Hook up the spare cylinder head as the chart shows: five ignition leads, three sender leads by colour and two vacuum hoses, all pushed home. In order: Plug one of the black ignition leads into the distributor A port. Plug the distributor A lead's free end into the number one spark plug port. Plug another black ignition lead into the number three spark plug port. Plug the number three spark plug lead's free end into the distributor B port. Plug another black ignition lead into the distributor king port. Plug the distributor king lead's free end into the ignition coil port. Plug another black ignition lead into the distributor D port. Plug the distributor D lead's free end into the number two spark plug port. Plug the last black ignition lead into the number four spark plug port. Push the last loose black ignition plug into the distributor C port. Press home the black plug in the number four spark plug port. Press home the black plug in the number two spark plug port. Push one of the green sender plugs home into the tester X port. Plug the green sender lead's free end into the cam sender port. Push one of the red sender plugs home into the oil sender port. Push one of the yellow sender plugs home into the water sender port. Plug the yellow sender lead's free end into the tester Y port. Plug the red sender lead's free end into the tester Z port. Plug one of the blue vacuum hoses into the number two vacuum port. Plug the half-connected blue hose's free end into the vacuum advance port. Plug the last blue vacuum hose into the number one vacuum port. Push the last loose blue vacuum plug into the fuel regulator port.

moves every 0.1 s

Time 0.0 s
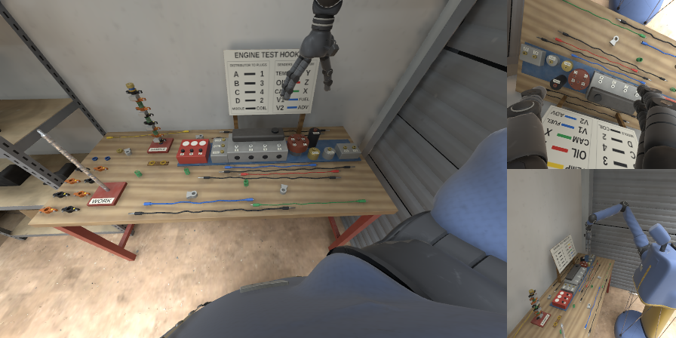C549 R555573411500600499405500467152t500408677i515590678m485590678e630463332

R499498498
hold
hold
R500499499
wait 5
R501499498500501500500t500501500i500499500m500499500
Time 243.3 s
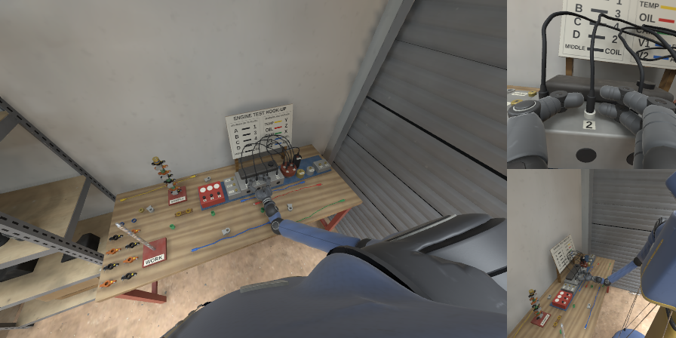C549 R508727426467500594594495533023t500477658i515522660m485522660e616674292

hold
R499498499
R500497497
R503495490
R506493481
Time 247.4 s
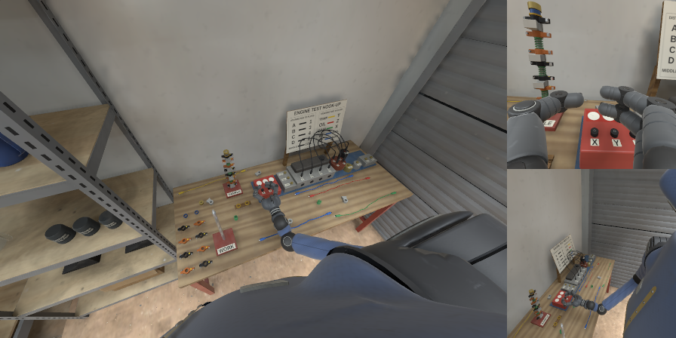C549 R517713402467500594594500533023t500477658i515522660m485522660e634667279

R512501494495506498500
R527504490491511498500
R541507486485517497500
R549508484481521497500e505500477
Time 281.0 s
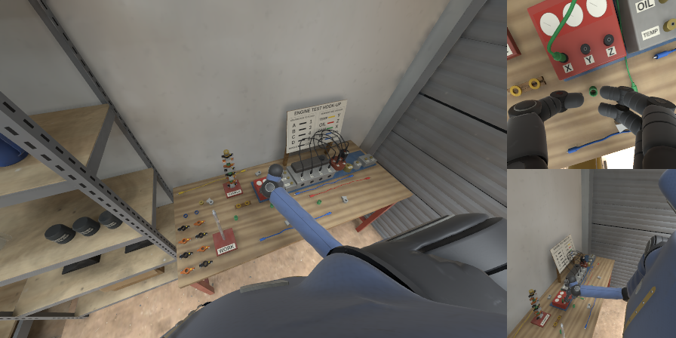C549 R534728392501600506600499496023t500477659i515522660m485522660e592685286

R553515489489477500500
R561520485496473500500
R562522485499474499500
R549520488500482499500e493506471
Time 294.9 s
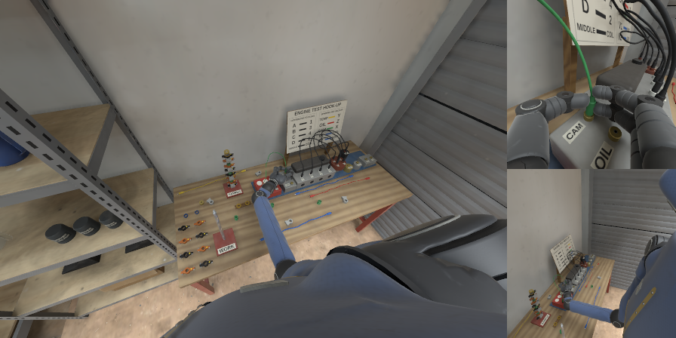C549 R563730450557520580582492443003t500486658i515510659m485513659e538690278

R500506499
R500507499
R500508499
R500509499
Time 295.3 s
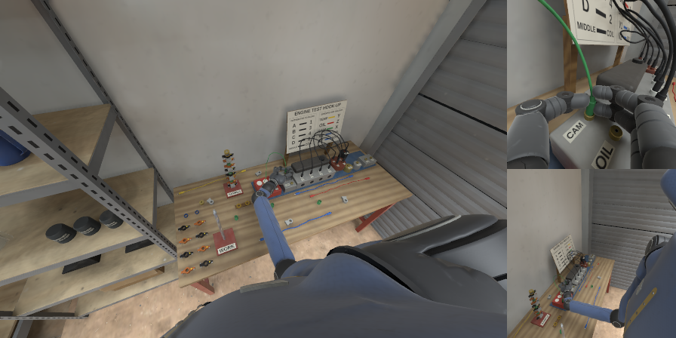C549 R563731450557520580582492443003t500486657i515510659m485513659e538690279

hold
R500507498
R500505498
hold
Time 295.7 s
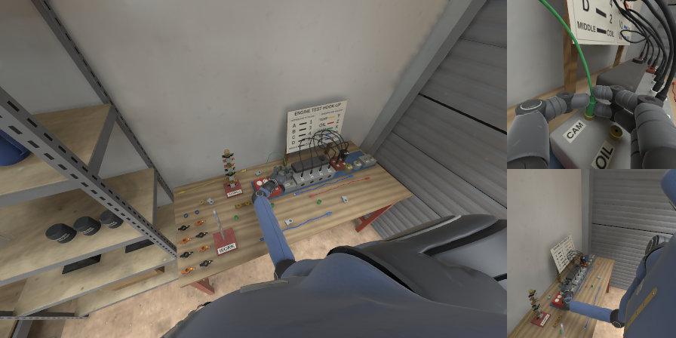C549 R563731450557520580582492443003t500486657i515510659m485513659e538690279

hold
R500505498t500513492i500489494m500488494
R500504498t500505496i500497497m500495497
Rt500495501i500507500m500504500
Rt500492501i500511501m500508501
Rt500491502i500512501m500509501
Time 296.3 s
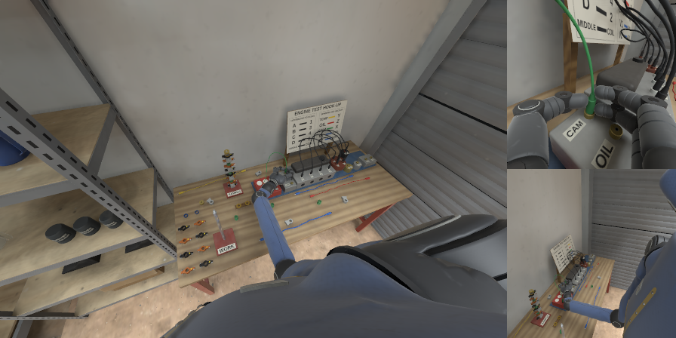C549 R563732449557521579582492443011t500482658i515515659m485516659e538690278

Rt500493501m500506501
Rt500497500i500503500
Rt500500499m500503501
R500497499t500501500i500499500
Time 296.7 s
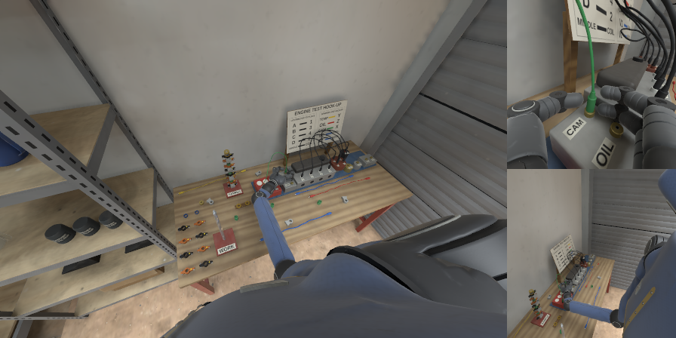C549 R563732449557520579582492443023t500476658i515523660m485521660e538690277

hold
R500497499
R500497499
R500496499
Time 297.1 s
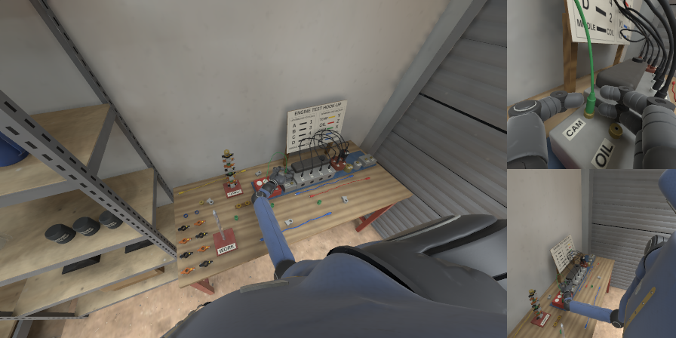C549 R563732449557520579582492443023t500477659i515522660m485522660e538690277

hold
R498497497
R495496493m500499500e503501497
R490492487
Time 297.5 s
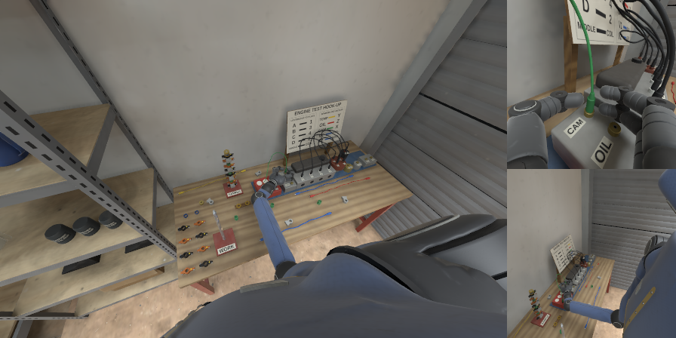C549 R562730447557520580582492443023t500477659i515522660m485523660e538690276

R484487478
R483481470502496500500
R489475466504489500500
R498475467507482500500
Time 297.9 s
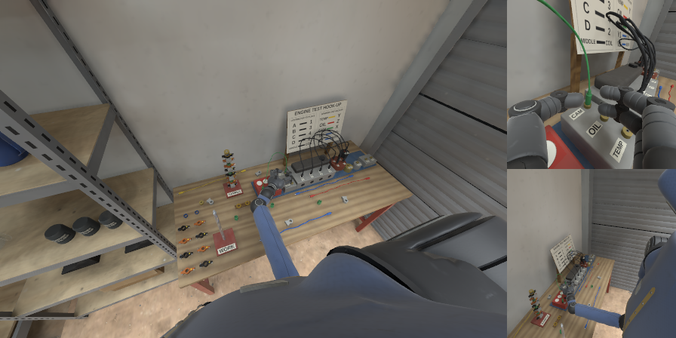C549 R556722436549518585587494452022t500477659i515522660m485522660e542693261

R507479473508476500500e582504446
R512483478509473500500
R514485479509471500500e589490456
R512485480506471501500e574486460
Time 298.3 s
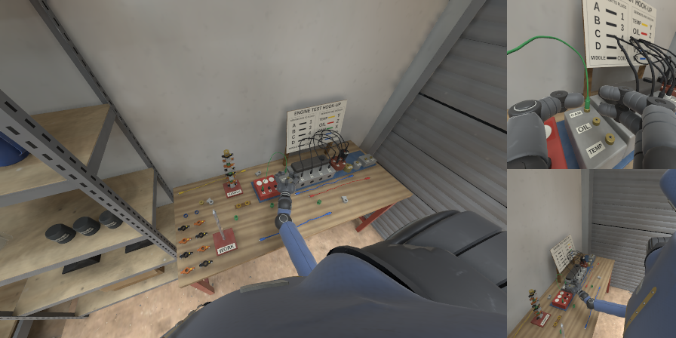C549 R559715427515508599599498486022t500477659i515522660m485522660e574692241

R510485482496475502500e574482473
R508486486485480501500e569482488
R506490493477488500500e547488503
R503495498472495498500
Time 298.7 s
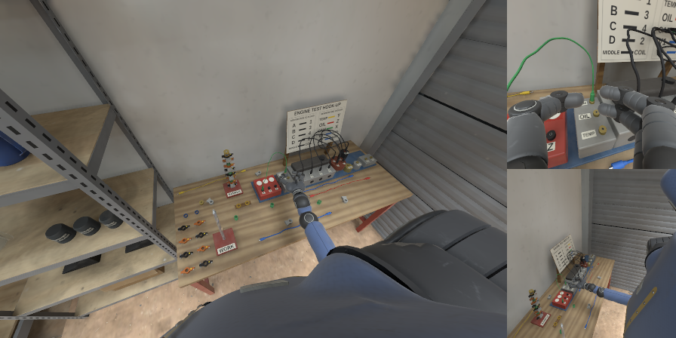C549 R561712423492531595600500508022t500477659i515522660m485522660e597686234

R503497500470498497500
R505498500469499497500
R507499499472500498500
R507499499477500498500
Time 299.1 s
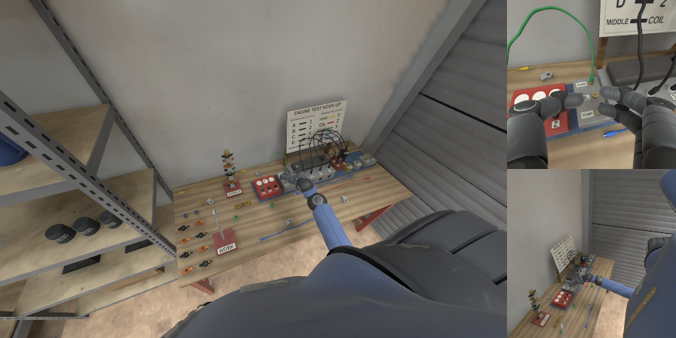C549 R563713422493565576600500509022t500477659i515522660m485522660e604685247

R507499499480500498500
R507500499481500498500e452514539
R506500499483500498500e428517539
R504501499485500499500
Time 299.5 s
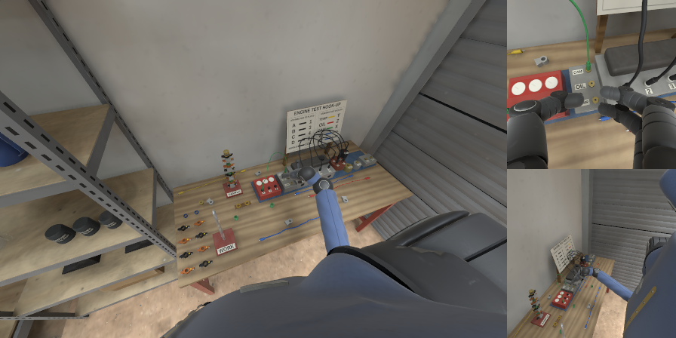C549 R566714421495579560600500509022t500477659i515522660m485522660e589689260

R505501499486500499500
R506501500486500498500
R505502500486500498500
R504503499485501498500
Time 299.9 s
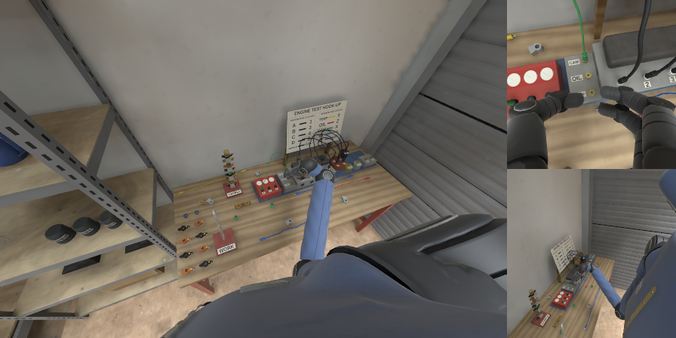C549 R569715420496590544600500510022t500477659i515522660m485522660e556691278

R504504498484501498500e416481555
R504503498483500498500e444481546
R505503498482500498500e473483538
R514505496481500497500e495485538
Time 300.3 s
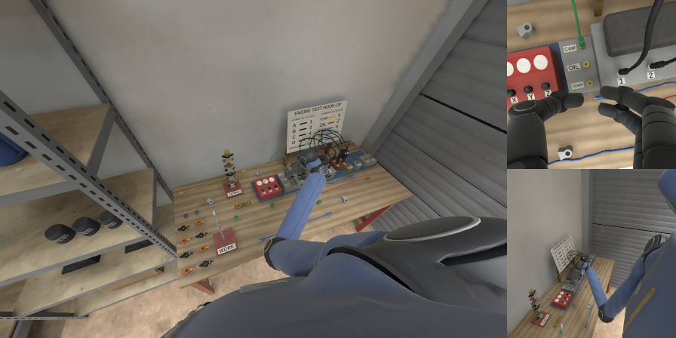C549 R573718419497597522599501510022t500477659i515522660m485522660e529684296

R526512493477498496500e514489537
R539519488480495496500e536499521
R549525484488491498500e544507501
R555529479496489499500e542509492
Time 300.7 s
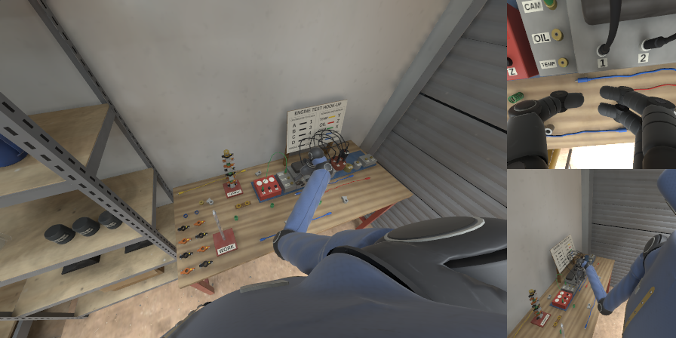C549 R590727413500600499598501519022t500477659i515522660m485522660e538682303

R556530479500489499500e538507491
R546528483501492499500
R530521489
R516512494
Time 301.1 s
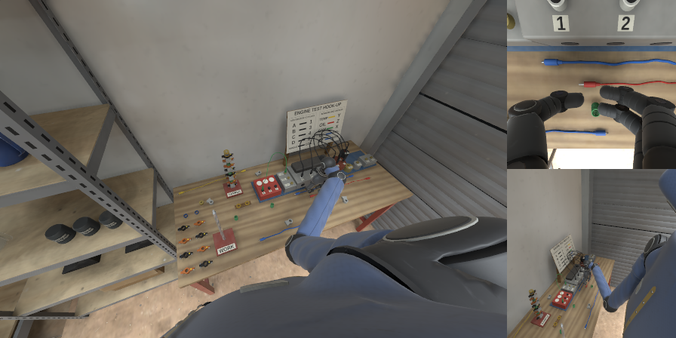C549 R607739407500600500596500528022t500477659i515522660m485522660e550685300

R506504497
hold
hold
hold
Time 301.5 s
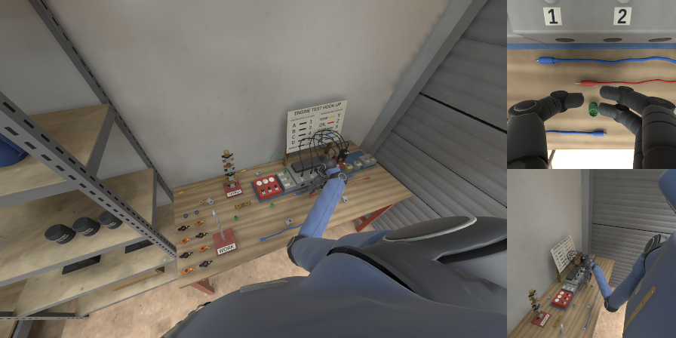C549 R608739407500600500596500528022t500477659i515522660m485522660e552686299

R499506499499500504500
R497515500497500509500
R495524502496500513500
R494527502496500513500
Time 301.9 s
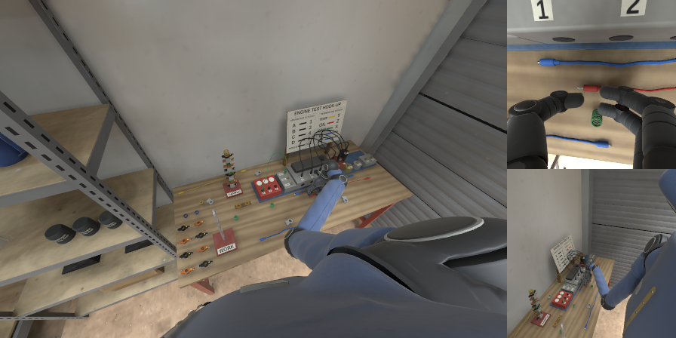C549 R606747408486599496595515528022t500477659i515522660m485522660e550683306

R496523501498500508500
R497515499500500503500
R492509493
R484504490
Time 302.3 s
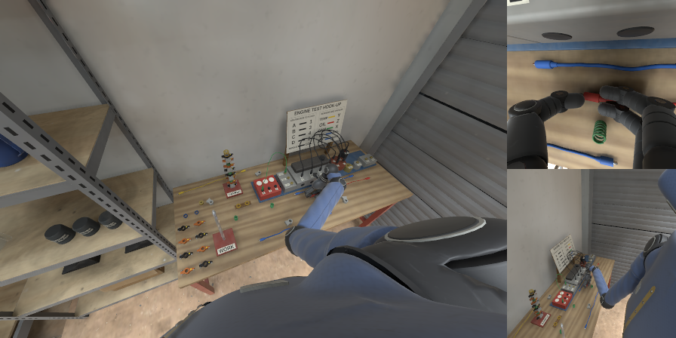C549 R603754406481598494594520528022t500477658i515522660m485522660e550682308

R477502487e487504490
R476499487e483503491
R478495488
R482490489
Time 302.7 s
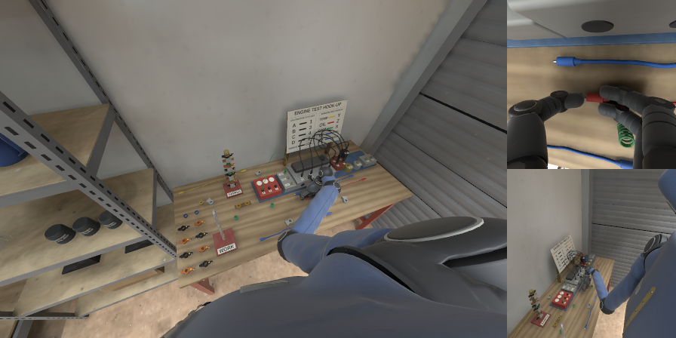C549 R594753402481598495594519528022t500477658i515522660m485522660e542684303

R489479493499501500500
R495470497499504499500
R497470499499515497500
R497477498498528494500e498506484
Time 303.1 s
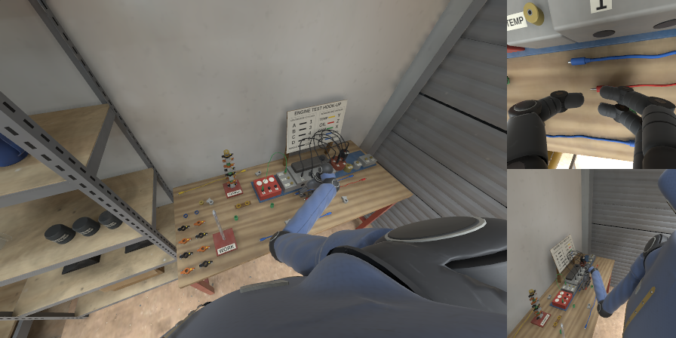C549 R592743400484599497598517513022t500477658i515522660m485522660e534682302

R496485496498535493500e508511474
R495488497498537492500e516513469
R495490497499538492500e523513468
R495491497499538493500
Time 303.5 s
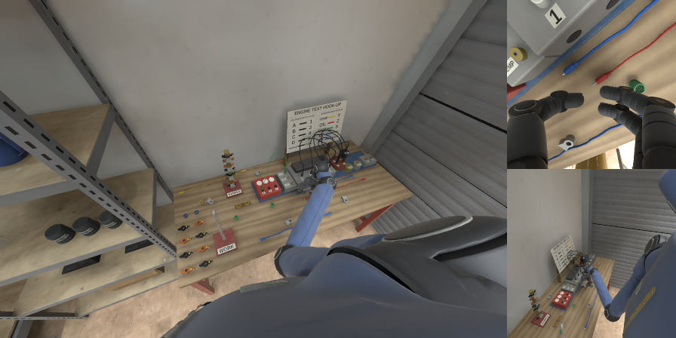C549 R590738400495600500591505459022t500477658i515522660m485522660e539687290

R496494498499538494500
R498497499499538496500
R498501499500539498500
R499503499501537499500e528505482
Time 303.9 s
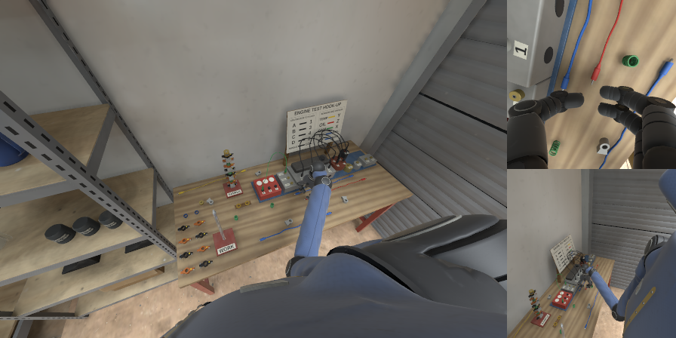C549 R590738400500600500555500417022t500477658i515522660m485522660e549691280

R499504498501528500500e526504484
R501502498501518500500e518501491
R499500499501508500500
hold
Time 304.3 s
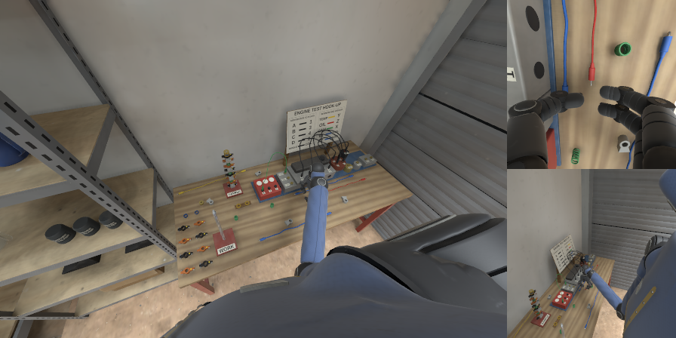C549 R590740400500600500535500406022t500477658i515522660m485522660e557692275

R499499499500500500500
hold
R501499499
R505504501e507500502
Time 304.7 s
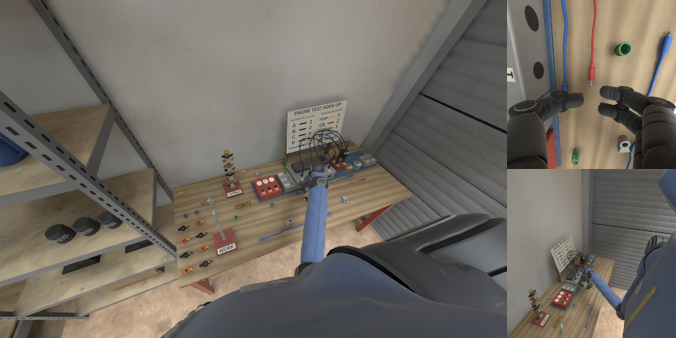C549 R590740400500600500535500406022t500477658i515522660m485522660e557692275

R510510504e512500504
R515517506
R517521506
R514521505
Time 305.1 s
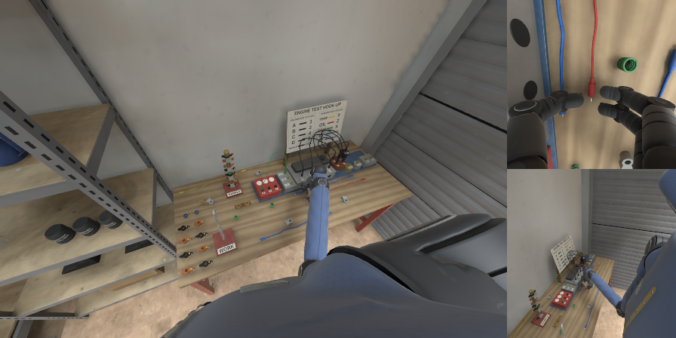C549 R596748403500600499535499406022t500477658i515522660m485522660e561691277

R509518503501499499500
R504515501
R501512499
R499508499
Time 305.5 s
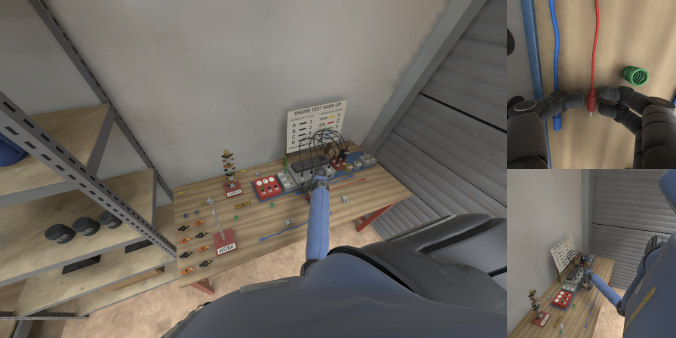C549 R598755403500600500536500407022t500477658i515522660m485522660e563691278

R499504499
R500501499
hold
hold
R500499499t500504500i500495500m500495500
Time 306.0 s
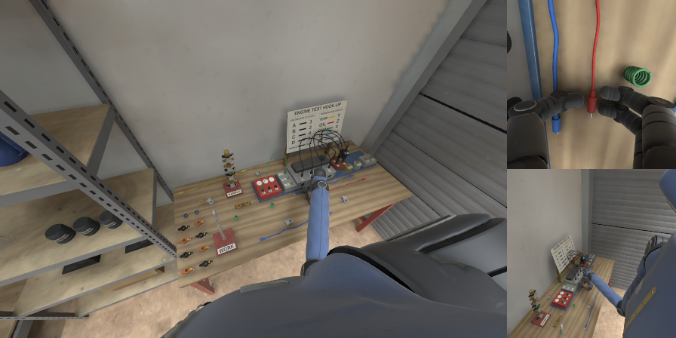C549 R598755404501600500536500407022t500477658i515522660m485521660e563691278

hold
Rt500504500
Rt500503500i500495500m500495500
R499498498t500503500i500495500
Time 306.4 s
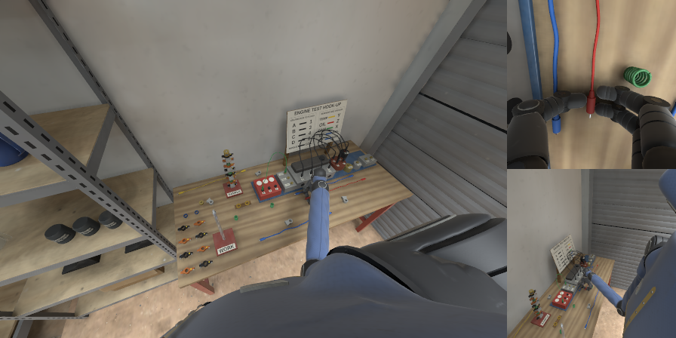C549 R598755404501600500536500407011t500482658i515516660m485516660e563691278

Rt500503500m500496500
Rt500504500i500495500m500495500
Rt500499500i500499500m500501500
Rt500504497i500496498m500496498
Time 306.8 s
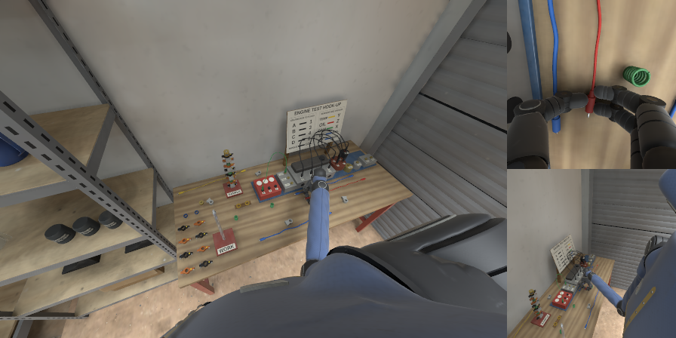C549 R598755403501600500536500407008t500482659i515513660m485514660e563691277

Rt500510493i500492495m500492495
Rt500515491i500488493m500487493
Rt500515491i500488493m500487493
hold
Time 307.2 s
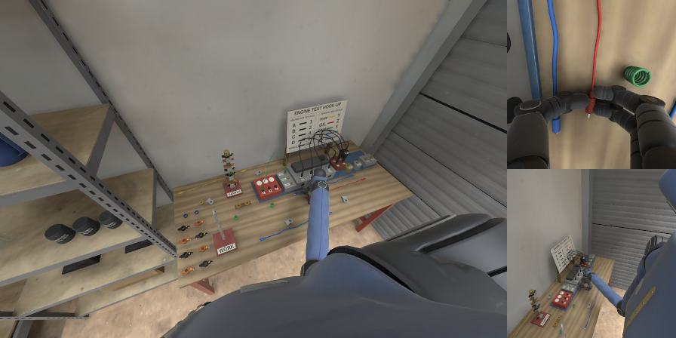C549 R598755403501600500536500407004t500485657i515511659m485513659e563691277

Ri500488494
hold
hold
hold
R500497499
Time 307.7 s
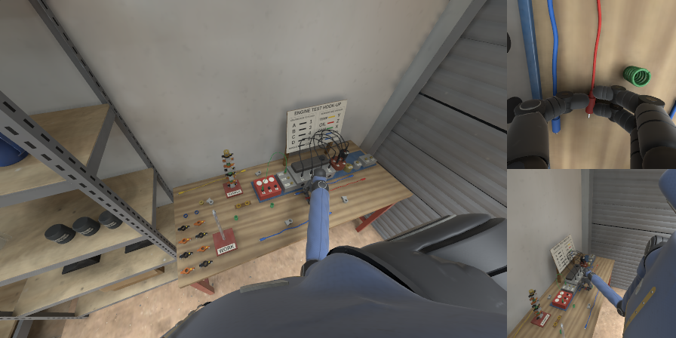C549 R598755403501600500536500407004t500485657i515511659m485513659e563691277

R500492499
R499484499
R498470498501499500500
R497459496503496498500
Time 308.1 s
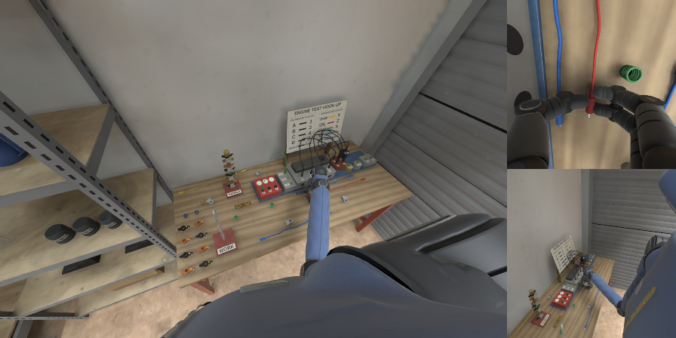C549 R598749403501600501536501407004t500485657i515511659m485513659e562691277

R493460490507489494500
R488468483512482490500
R486476479515479488500
R486479479516478488500
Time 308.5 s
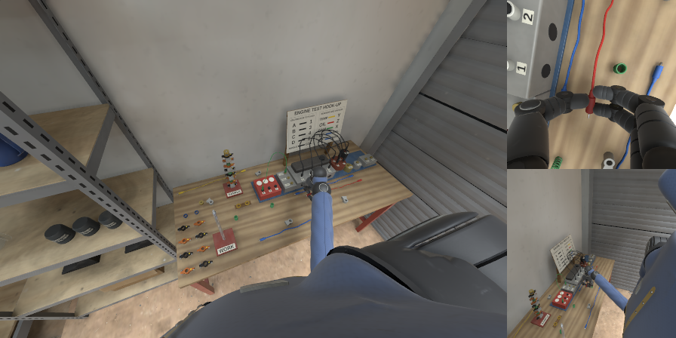C549 R594735398511598517556508418004t500485657i515511659m485513659e568693260

R487481481515478488500
R488482482515479489500
R488483482515479490500
R487483482515478490500e567474453
